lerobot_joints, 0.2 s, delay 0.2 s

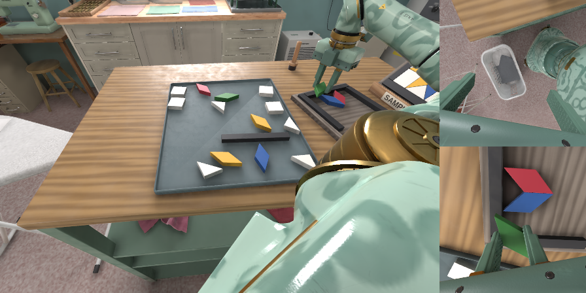R joints 107 113 -83 91 -139 129 34, 237 -675 1003, 0 0 -100, -97 23 0, 32. L joints 136 27 -90 107 164 -116 -134, 385 76 1160, 1 -1 -100, -97 -26 0, 110. Torso joints 276. Base. Head -50 48. Camera 142 -61 1309, 43 -51 -74, -77 -64 0
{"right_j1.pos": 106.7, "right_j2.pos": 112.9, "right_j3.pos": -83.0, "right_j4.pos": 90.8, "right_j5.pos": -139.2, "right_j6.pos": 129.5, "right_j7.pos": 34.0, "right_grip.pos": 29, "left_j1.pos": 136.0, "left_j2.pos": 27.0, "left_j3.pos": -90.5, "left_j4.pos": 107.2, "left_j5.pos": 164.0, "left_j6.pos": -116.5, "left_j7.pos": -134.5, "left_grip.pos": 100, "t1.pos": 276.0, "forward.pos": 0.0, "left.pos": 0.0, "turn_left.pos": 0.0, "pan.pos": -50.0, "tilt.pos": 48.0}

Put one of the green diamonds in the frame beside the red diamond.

{"right_j1.pos": 104.5, "right_j2.pos": 118.3, "right_j3.pos": -82.6, "right_j4.pos": 80.1, "right_j5.pos": -138.8, "right_j6.pos": 126.0, "right_j7.pos": 33.3, "right_grip.pos": 20, "left_j1.pos": 136.0, "left_j2.pos": 27.0, "left_j3.pos": -90.5, "left_j4.pos": 107.2, "left_j5.pos": 164.0, "left_j6.pos": -116.5, "left_j7.pos": -134.5, "left_grip.pos": 100, "t1.pos": 276.0, "forward.pos": 0.0, "left.pos": 0.1, "turn_left.pos": 0.0, "pan.pos": -50.0, "tilt.pos": 48.0}
